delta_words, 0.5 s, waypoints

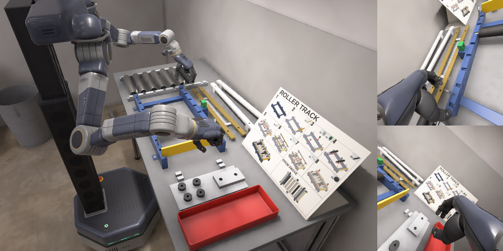R 62 562 623, 21 97 13, 83 -25 50, 30, tips 15 24 124, 24 69 126, 6 69 125, -10 40 65, -21 39 59. L -30 671 1288, -8 100 0, -96 -8 29, 62, tips 15 -8 125, 24 -85 125, 6 -85 126, -10 -40 66, -21 -39 59. Base. Camera 794, -1 61 79, 100 1 0

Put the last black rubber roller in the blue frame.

R right 0 tipaway 0 close 1t500500500i500500500r500500500l500501499 L right 10 down 5 away 192 tipaway 1 ccw 30 tipleft 3 open 1t500501500i500501500m500501500r500500500l500500500 B500500500
